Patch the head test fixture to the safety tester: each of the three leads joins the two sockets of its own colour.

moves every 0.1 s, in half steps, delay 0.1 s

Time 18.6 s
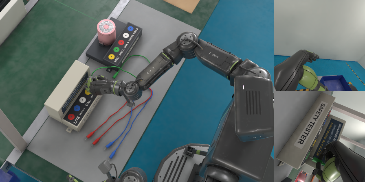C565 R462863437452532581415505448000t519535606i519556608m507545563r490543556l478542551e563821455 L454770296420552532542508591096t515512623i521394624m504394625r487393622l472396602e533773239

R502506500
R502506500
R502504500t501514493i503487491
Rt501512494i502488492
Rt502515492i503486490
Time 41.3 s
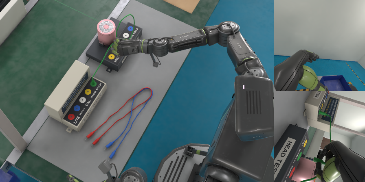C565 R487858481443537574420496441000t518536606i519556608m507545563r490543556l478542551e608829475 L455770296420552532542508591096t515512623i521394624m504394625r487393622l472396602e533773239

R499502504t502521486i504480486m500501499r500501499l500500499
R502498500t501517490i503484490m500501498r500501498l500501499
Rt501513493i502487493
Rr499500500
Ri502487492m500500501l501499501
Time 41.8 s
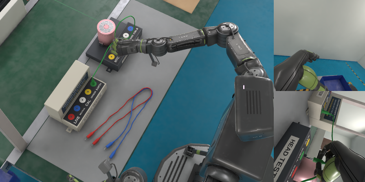C565 R486859482443536574420496440001t518535607i520556608m507546561r490544555l478543550e607830474 L455770296420551532542508591096t515512623i521394624m504394625r487393622l472396602e533773239

hold
hold
hold
hold
hold
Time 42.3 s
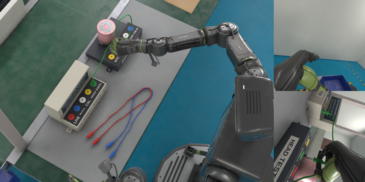C565 R486859482443536574420496440001t518535607i518556608m507546562r489543555l478542551e607830474 L455770296420552532542508591096t515512623i521394624m504394625r487393622l472396602e533773239

hold
hold
hold
R502504502499500504500
R502512502497500505500
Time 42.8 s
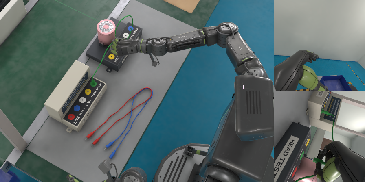C565 R486859482443536574420496440001t518535607i518556608m507546562r489543555l478542551e607830474 L455770296420552532542508591096t515512623i521394624m504394625r487393622l472396602e533773239

R504516503
R502514502
R502512500500500502500
R502510500
R502510500
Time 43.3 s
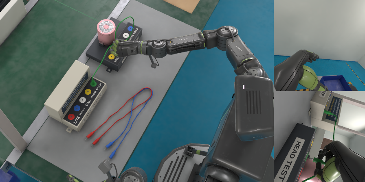C565 R486864483442536573420493440001t518535607i518556608m507546562r489543555l478542551e607834473 L455770296420552532542508591096t515512623i521394624m504394625r487393622l472396602e533773239

R502506500
R502506500
R502508500
hold
hold
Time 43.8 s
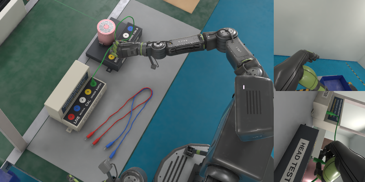C565 R486866483442536573420493440001t518535607i519556608m507546562r489543555l478542551e608836472 L455770296420551532542508591096t515512623i521394624m504394625r487393622l472396602e533773239

hold
Rt502515491i503486491
Rt502518489i504483489
Rt502520487i504481487
Rt503522485i505479485
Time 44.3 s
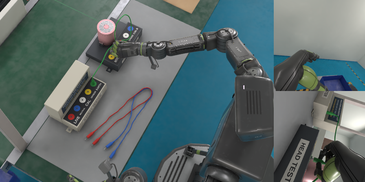C565 R486866483442536573420493440000t518535606i519556608m507546562r489543555l478542551e608836472 L455770296420551532542508591096t515512623i521394624m504394625r487393622l472396602e533773239

R502502498t504525482i506476482
R504502499t504526481i506476481
R504508499
R504516501
R504520501t504526481
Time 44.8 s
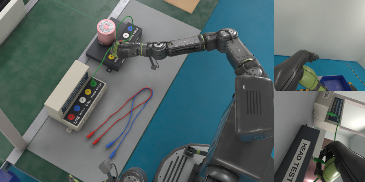C565 R487868483442536573420493440000t517536606i519556608m507546562r489543555l478542551e608838471 L455770296420551532542508591096t515512623i521394624m504394625r487393622l472396602e533773239

R506524501
R507526504
R505524503
R507522504
hold
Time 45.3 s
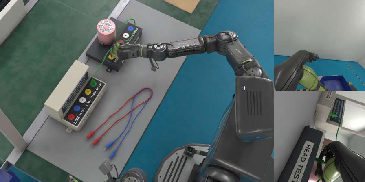C565 R487869483442535573420492440000t516537606i518556608m507546562r489543555l478542551e608839470 L455770295420551532541508591096t515512623i521394624m504394625r487393622l472396602e533773239

R507520506
R505520505
R503516505500500498500e500500500
R504510503e499494504
R502504500
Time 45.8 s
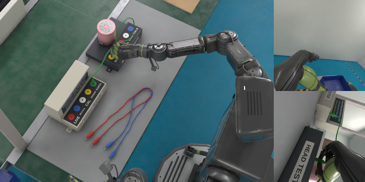C565 R487869483441535573420492440000t516537606i518557608m507546562r489543555l478542551e608839470 L455770296420551532542508591096t515512623i521394624m504394625r487393622l472396602e533773239

R500498500
R500498500
hold
hold
R502498500
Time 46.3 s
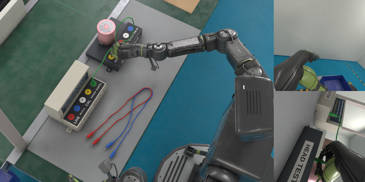C565 R487869483442536573420493440000t517536606i518556608m507546562r489543555l478542551e608838471 L455770296420551532542508591096t515512623i521394624m504394625r487393622l472396602e533773239

hold
Rt505524483i506476482
Rt504521486i505479486m500500499l500501499
Rt503518488i504482488m500499500l500501500
Rt502509495i502492494m500499505r501498504l500499501
Rt501498500i500504499m500499507r501498508l502496506
Rt500493500i499509500m500499510r500498506l502496507
Rt500492500i498509500m500499508l501498507
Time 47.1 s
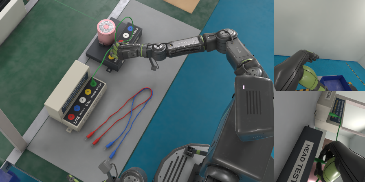C565 R487869483442536573420493440002t517535606i519559607m507544567r490541561l479539554e608838471 L455770296420551532542508591096t515512623i521394624m504394625r487393622l472396602e533773239

R500498498t500493500r500500502l500501504
Rt500498500i500502500r500500502l500501503
Ri500499500m499500502r500500502
Rt500501500m500500501r500500502
hold
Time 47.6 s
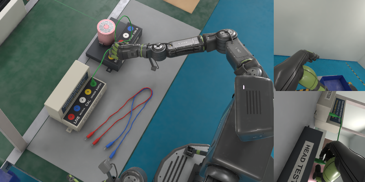C565 R487869482442536573420493440011t517528606i517566608m506543575r490541564l479539560e608838471 L455770296420551532542508591096t515512623i521394624m504394625r487393622l472396602e533773239

Rr500499501
R502498498r500499501
R508496491
R517494479
R527492461496500499500
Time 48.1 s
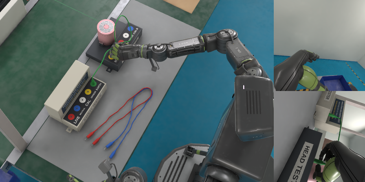C565 R488869481442535573420493440010t517529606i517565608m507543575r490540566l479539560e608838471 L454770296420552532542508591096t515512623i521394624m504394625r487393622l472396602e533773239

R533486441492502498500
R531480431483502494500
R523478429473504490500
R517478436468506487500
R512480441466506487500
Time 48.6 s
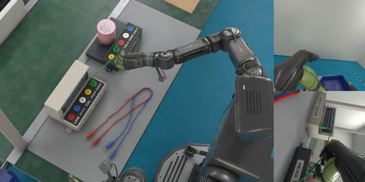C565 R494865464446550568418487444010t517529606i517565608m507543575r490540566l479539560e611836472 L455770296420551532541508591096t515512623i521394624m504394625r487393622l472396602e533773239

R510480443466508487500
R508480442466508487500
R506480442466510487500
R504480442468510487500
R502480441468512487500
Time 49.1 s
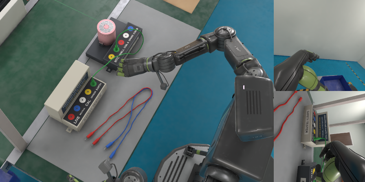C565 R497861447458575551412481456010t517529606i517565608m507543575r490540566l479539560e605834472 L455770296420551532541508591096t515512623i521394624m504394625r487393622l472396602e533773239

R502484441468514487500
R500486443468514487500
R500488441470514488500
R500490441470516488500
R500492441470518488500
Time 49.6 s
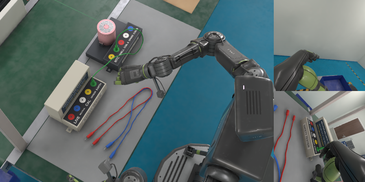C565 R497859430474592531405482474010t517529606i517565608m507543575r490540566l479539560e593837467 L454770296420552532541508591096t515512623i521394624m504394625r487393622l472396602e533773239

R501496439471518490500e457512471
R499498436471520490500
R497502434471520490500
R498506432471522490500
R499510428473524492500
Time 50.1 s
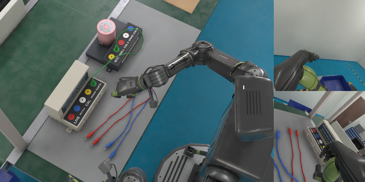C565 R497859411487599507401487496010t517529606i517565608m507543575r490540566l479539560e581842458 L454770296420552532541508591096t515512623i521394624m504394625r487393622l472396602e533773239

R498512424475524493500
R497516418475524495500
R496518413474526497500
R496522413476528499500
R496526413478528499500e480530430
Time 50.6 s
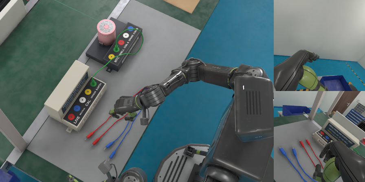C565 R495863388492598485403495523010t517529606i517565608m507543575r490540566l479539560e572850442 L454770296420552532541508591096t515512623i521394624m504394625r487393622l472396602e533773239

R495530417477528501500
R494532423479528504500
R492534431480528506500
R490538441482526508500
R489540457486518507500
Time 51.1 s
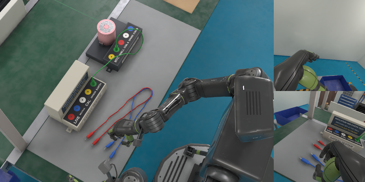C565 R493873366483594469412500548010t517529606i517565608m507543575r490540566l479539560e570859423 L454770296420552532541508591096t515512623i521394624m504394625r487393622l472396602e533773239

R489538473493510503500e502506480
R490526488498504502500e492496498
R496510497e495496503
hold
hold
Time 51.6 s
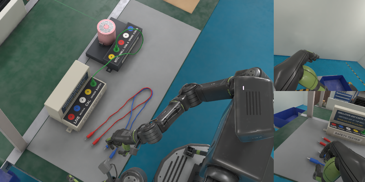C565 R490880360478592466416500554010t517529606i517565608m507543575r490540566l479539560e571862418 L454770296420552532542508591096t515512623i521394624m504394625r487393622l472396602e533772239

hold
hold
R492506498502502498500e489492496
R485516495503502496500e481486494
R485520495503502496500e480486496
R489520496502502498500e486488499
